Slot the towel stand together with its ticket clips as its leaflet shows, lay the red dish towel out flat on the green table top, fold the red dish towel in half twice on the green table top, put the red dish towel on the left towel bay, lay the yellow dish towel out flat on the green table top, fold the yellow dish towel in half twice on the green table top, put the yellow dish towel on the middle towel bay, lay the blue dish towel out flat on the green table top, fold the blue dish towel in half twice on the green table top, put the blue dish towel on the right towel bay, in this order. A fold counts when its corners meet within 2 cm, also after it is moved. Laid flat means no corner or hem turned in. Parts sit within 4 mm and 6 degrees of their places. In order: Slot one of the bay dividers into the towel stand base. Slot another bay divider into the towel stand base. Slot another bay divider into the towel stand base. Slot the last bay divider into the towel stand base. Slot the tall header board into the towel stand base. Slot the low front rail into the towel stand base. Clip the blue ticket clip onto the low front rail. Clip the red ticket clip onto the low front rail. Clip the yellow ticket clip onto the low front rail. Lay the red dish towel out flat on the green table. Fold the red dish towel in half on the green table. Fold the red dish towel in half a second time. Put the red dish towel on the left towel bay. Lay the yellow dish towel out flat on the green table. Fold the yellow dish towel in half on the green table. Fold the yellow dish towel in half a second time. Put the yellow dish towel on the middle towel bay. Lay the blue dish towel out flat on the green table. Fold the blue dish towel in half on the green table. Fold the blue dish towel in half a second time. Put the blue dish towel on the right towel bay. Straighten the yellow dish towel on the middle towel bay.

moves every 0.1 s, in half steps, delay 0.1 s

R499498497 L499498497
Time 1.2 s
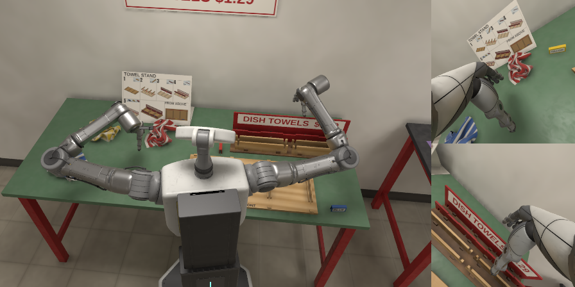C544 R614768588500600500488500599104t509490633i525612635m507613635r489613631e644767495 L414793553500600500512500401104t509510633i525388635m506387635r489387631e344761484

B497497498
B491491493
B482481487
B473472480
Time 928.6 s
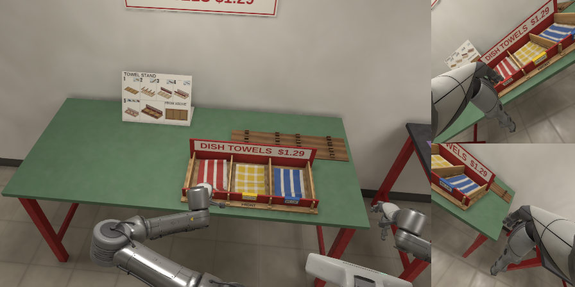C544 R668792432501600505510495599104t509490633i525612635m507613635r488613632e725745337 L497792455501600505489505401104t509510633i524390636m506387635r489387631e430720369

hold
hold
hold
hold
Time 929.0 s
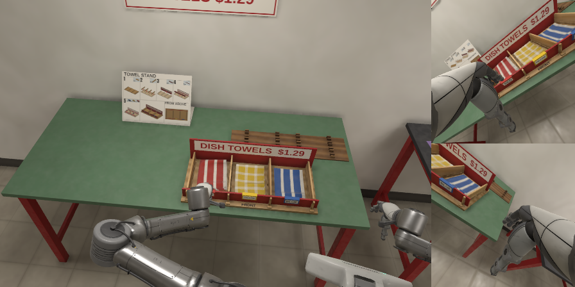C544 R668792432501600505510495599104t509490633i525612635m507613635r488613632e725745337 L497793456501600505489505401104t509510633i524390636m506387635r489387631e430720369

hold
hold
hold
hold
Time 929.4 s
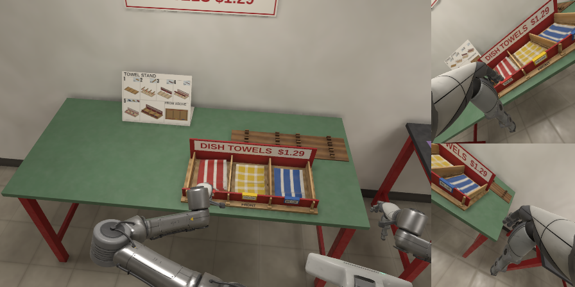C544 R668792432501600505510495599104t509490633i525612635m507613635r488613632e725745337 L497793456501600505489505401104t509510633i524390636m506387635r489387631e430720369

done
